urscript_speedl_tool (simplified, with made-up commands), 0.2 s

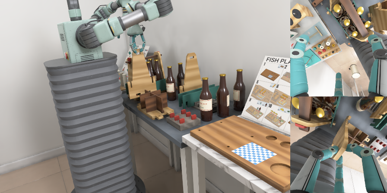R -69 185 1463, 0 100 0, 44 0 -90, 20, tips 0 -8 148, 18 13 147, -19 13 148. L -117 110 1715, 0 100 0, 43 0 -90, 142, tips 0 82 147, 71 -41 147, -71 -41 147. Base. Camera 538, -4 31 95, 99 11 0

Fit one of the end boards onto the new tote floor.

right: speedl(in_tool([-0.005, -0.001, 0.068, 0.00, 0.00, 0.00]), a=5)
right: rq_move(247)
right: set_thumb([0.000, 0.000, 0.000])
right: set_index([0.000, 0.000, 0.000])
right: set_middle([0.000, 0.000, 0.000])
left: speedl(in_tool([0.001, -0.002, 0.001, 0.00, 0.00, 0.00]), a=5)
left: rq_move(0)
left: set_thumb([0.000, 0.000, 0.000])
left: set_index([0.000, 0.000, 0.000])
left: set_middle([0.000, 0.000, 0.000])
set_base([0.000, 0.000, 0.00])
